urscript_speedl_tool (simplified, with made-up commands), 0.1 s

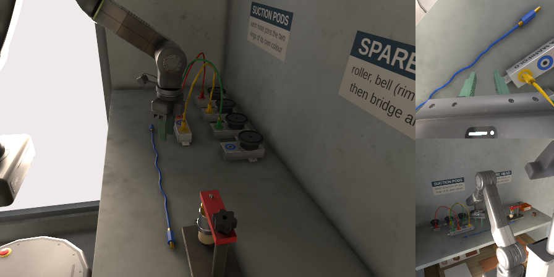R -98 422 746, -7 100 2, 33 0 94, 35. Base. Camera 483, 3 50 87, 100 -6 0

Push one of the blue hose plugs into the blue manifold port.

speedl(in_tool([0.075, 0.029, 0.012, -0.13, 0.42, 0.65]), a=5)
rq_move(173)
set_base([0.000, 0.000, 0.00])
